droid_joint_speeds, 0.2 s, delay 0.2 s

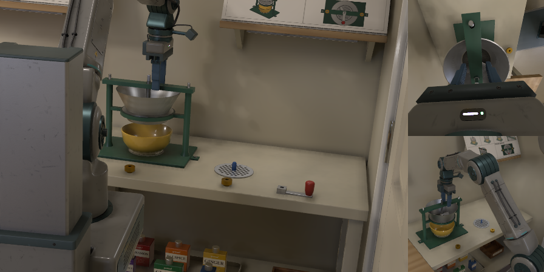R joints -6 37 -22 78 14 68 79, 642 -80 1024, 0 0 -100, -99 11 0, 46. Torso joints 513. Camera -1149 -338 1468, 95 7 -31, 9 -99 6

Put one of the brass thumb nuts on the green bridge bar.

[0.00, -0.06, -0.01, -0.08, -0.02, 0.13, 0.01, 0.59, 0.000]
